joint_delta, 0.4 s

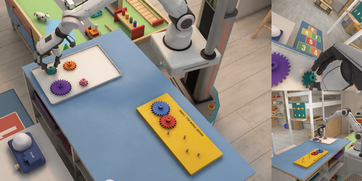R joints 0 32 85 -15 31 3, 800 3 51, -1 0 -100, 99 -11 -1, 30, tips 22 41 176, 34 93 178, 9 91 178, -14 57 94, -30 55 84. Torso joints 377. Camera 949 1374 1455, -28 -58 -77, -93 37 5

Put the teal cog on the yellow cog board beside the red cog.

R500507511501479511488t500505500i500492500m500492500r500501500l500500500
